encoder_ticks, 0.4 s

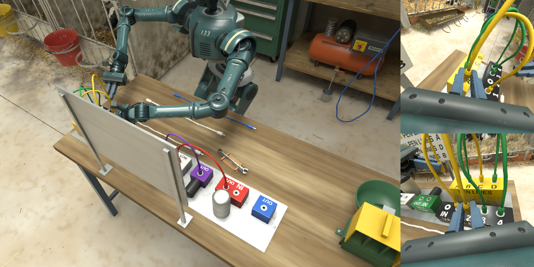R joints 90 46 -104 101 -145 18 57, 607 -84 969, 70 59 -41, 65 -76 1, 14. L joints 78 35 -77 70 -70 31 -35, 690 89 1001, 57 -71 -41, -78 -63 0, 14. Torso joints 354. Base. Camera 821 1050 1889, -34 -55 -76, -81 59 -6
3075,2567,864,3198,400,2250,2695,14,2938,2443,1168,2846,1254,2401,1655,14,354,0,0,2048

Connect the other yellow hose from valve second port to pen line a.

2994,2477,911,3072,393,2228,2658,0,2912,2332,1200,2691,1280,2415,1559,0,355,0,0,2048
